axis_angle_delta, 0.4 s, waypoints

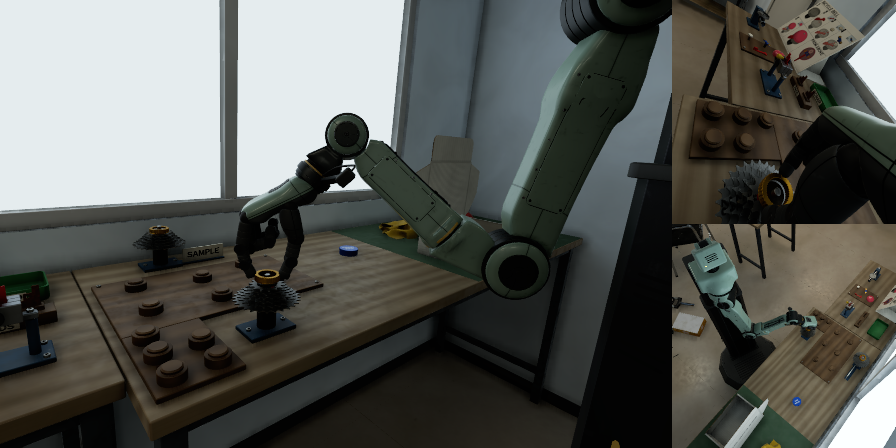R 274 446 106, 0 2 -100, 23 97 2, 23, tips 19 26 149, 20 83 150, 8 53 77, -13 51 69. Base. Camera -327 555 331, 91 -35 -23, -34 -94 6

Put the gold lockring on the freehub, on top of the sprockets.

position: 0.0 0.0 -0.4; rotation: -0.99 -0.11 -0.06 0.3; gripper: 2.6; thumb: 0.0 -0.2 0.0; index: 0.0 0.2 0.0; middle: 0.0 -0.1 0.1; ring: 0.0 0.0 0.0
base: 0.0 0.0 0.0
